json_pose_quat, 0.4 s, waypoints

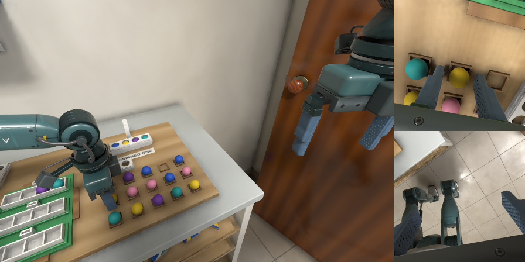R 323 -258 256, 0 0 -100, 0 -100 0, 110. L 428 171 38, 1 -1 -100, 94 35 0, 41. Base. Camera 116 -10 449, 81 -10 -58, -12 -99 0
{"right": {"position": [0.323, -0.258, 0.256], "rotation": [0.000, -1.000, 0.000, 0.000], "gripper": 0.110}, "left": {"position": [0.428, 0.171, 0.038], "rotation": [0.004, 0.569, 0.822, -0.001], "gripper": 0.041}, "base": [0.000, 0.000, 0.000]}

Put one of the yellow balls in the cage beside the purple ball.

{"right": {"position": [0.324, -0.258, 0.256]}, "left": {"rotation": [0.000, 0.569, 0.822, -0.002], "gripper": 0.024}}
